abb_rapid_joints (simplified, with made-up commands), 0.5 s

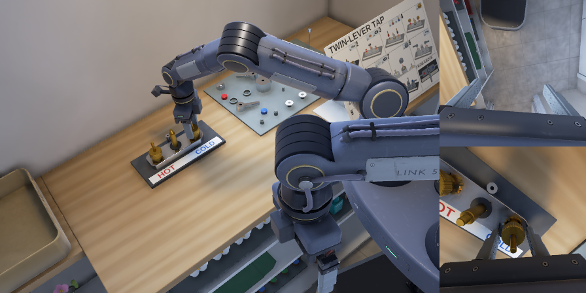R joints 15 56 -55 70 35 57 149, 446 -573 61, 0 0 -100, -54 -84 0, 47. L joints -27 17 -3 85 -17 87 27, 427 127 382, 0 0 -100, 0 100 0, 110. Torso joints 570. Base. Camera 591 428 974, -15 -69 -71, -93 35 -14
T_ROB_R: MoveAbsJ [15.3,55.7,-54.9,69.6,35.4,57.1,148.8], v10, fine, tool0;
T_ROB_R: g_MoveTo 47.4;
T_ROB_L: MoveAbsJ [-27.4,16.9,-2.5,84.6,-17.4,87.4,27.1], v10, fine, tool0;
T_ROB_L: g_MoveTo 110.0;
Set_torso [570.0];
Set_base [0.0,0.0,0.0];

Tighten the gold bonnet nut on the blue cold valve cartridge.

T_ROB_R: MoveAbsJ [20.5,51.1,-42.3,69.5,22.1,54.1,95.8], v150, fine, tool0;
Set_base [-0.1,0.0,0.0];
